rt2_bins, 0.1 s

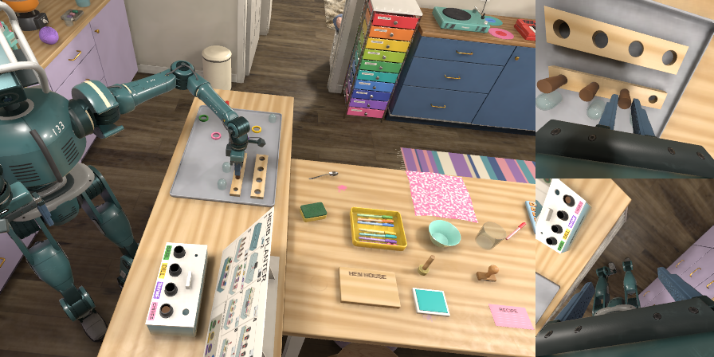R 383 -165 378, 0 0 -100, 0 -100 0, 110. L 353 540 66, 0 0 -100, 61 -79 0, 24. Base. Camera 1055 -180 1084, -42 55 -72, 74 66 7

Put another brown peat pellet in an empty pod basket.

0 128 128 128 128 128 128 0 128 128 128 128 128 128 210 128 128 128
